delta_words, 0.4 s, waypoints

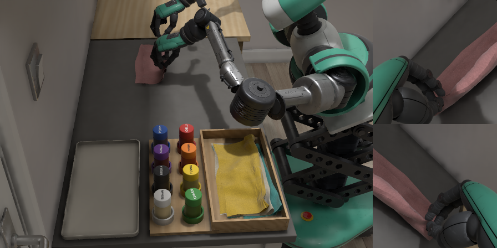R -73 809 1497, -16 99 -5, -95 -17 -24, 0, tips 16 44 122, 24 56 124, 6 55 124, -10 43 56, -22 42 51. L -60 807 1305, -16 99 3, 97 16 -18, 0, tips 16 -44 122, 24 -56 125, 6 -55 124, -10 -43 56, -22 -42 51. Base. Camera 863, 1 63 78, 100 -1 0

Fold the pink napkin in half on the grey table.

R right 11 down 17 away 1 tipleft 1t501508497i499495498m500495498r500500500l501499501 L right 11 down 16 tipaway 0t501491496i499506498m500504498r500500500l501500501 B500500500
